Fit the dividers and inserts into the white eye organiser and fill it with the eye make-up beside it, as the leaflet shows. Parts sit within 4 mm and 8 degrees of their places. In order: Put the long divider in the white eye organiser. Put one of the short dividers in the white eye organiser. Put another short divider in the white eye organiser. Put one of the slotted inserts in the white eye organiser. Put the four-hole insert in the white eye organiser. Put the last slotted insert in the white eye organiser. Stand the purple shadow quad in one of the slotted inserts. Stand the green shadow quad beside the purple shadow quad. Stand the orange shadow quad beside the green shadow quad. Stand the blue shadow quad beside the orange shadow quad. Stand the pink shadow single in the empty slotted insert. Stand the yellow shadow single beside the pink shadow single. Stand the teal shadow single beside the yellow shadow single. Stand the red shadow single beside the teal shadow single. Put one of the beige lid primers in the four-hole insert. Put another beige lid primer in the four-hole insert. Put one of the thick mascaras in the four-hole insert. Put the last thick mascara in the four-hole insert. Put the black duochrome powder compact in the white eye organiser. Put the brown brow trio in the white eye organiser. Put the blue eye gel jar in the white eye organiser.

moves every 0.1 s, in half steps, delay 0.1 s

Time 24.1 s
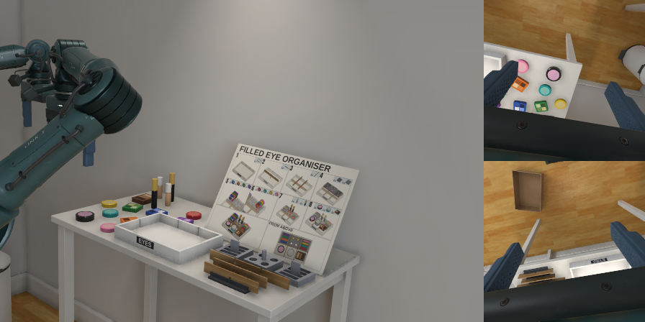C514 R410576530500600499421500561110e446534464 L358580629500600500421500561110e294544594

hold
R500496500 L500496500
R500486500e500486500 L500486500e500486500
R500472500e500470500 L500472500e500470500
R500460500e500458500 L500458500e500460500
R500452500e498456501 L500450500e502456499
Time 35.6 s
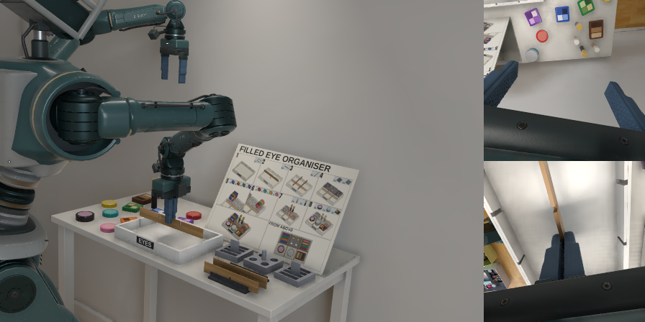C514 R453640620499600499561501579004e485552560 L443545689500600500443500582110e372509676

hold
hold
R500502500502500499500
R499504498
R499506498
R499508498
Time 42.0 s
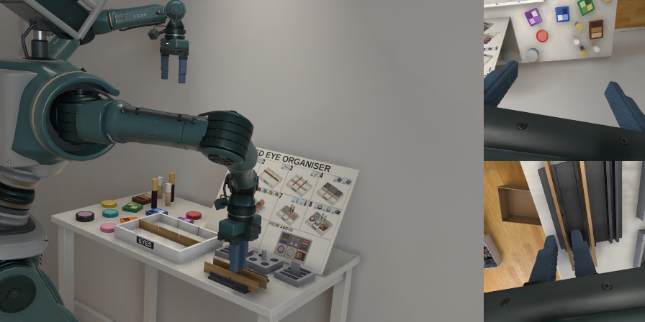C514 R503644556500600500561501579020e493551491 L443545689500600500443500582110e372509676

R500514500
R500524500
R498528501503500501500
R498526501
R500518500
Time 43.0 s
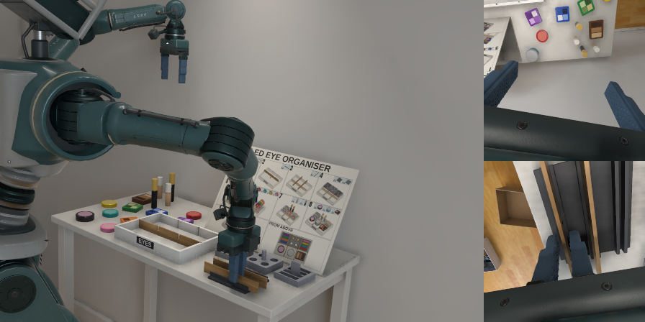C514 R503651556499600501561500579006e494554493 L443545689500600500443500582110e372509676

hold
hold
hold
R500490500
R501480502
R497466508500494500500
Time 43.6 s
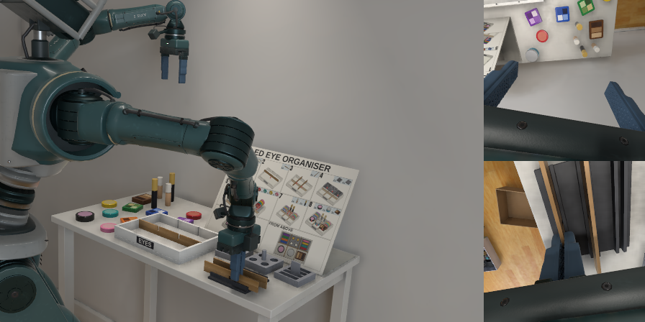C514 R503649556499600501561500579004e494554492 L443545689500600500443500582110e372509676

R489456515500486500500
R478458535500474500500
R468468554500462500500
R457480574500450500500e519484568
R448490584500440500500e519492585
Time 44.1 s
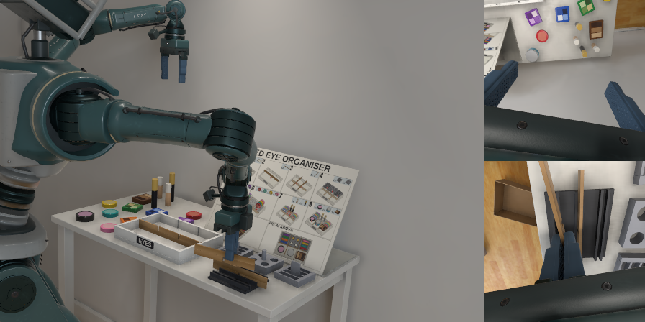C514 R496639567499600501536500593004e496549499 L443545689500600500443500582110e372509676

R447496586500436500500e515500591
R446496589500436500500
R446496589500436500500
R446498589500436500500
R447498588500438500500
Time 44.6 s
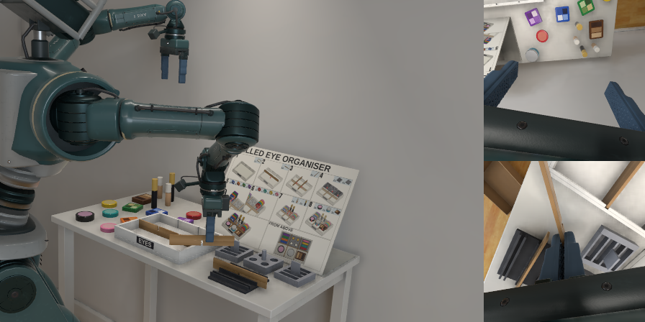C514 R481638590499600499478500598004e498550524 L443545689500600500443500582110e372509675

R446496589501436502500
R447498586501436502500
R448500586502438499500
R456506572502448499500
R464510556500460500500
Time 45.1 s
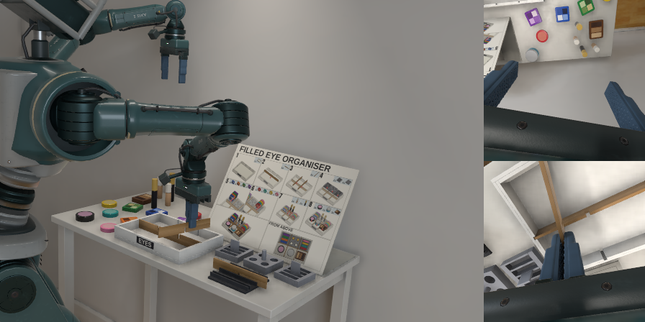C514 R468638611499600499432500573004e493552544 L443545689500600500443500582110e372509675

R479512534500476500500
R490510517502488499500
R496506506
R500502500500498500500
hold
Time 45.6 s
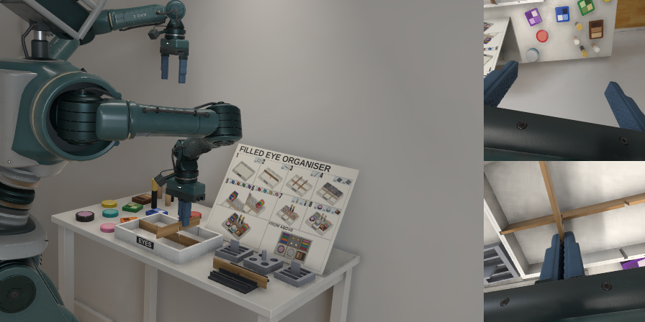C514 R463641617499600500421500561004e489555553 L443545689500600500443500582110e372509675

hold
R500500500
R500504500
R503506501e497498508
R503508501
R500508500
